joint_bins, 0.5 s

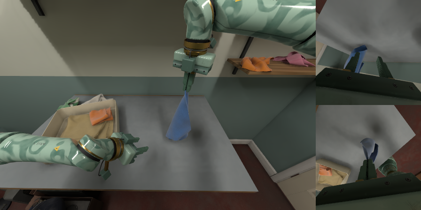R joints 125 25 -97 88 -107 117 59, 492 -107 356, 4 -1 -100, -58 -81 -2, 3. L joints 77 51 -96 142 47 -70 78, 389 73 139, 50 -50 -71, 71 71 0, 50. Torso joints 330. Base. Head 0 40. Camera 154 0 556, 77 0 -64, 0 -100 0

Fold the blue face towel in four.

128 128 128 128 128 128 128 0 128 128 128 128 128 128 128 116 128 128 128 128 128 128
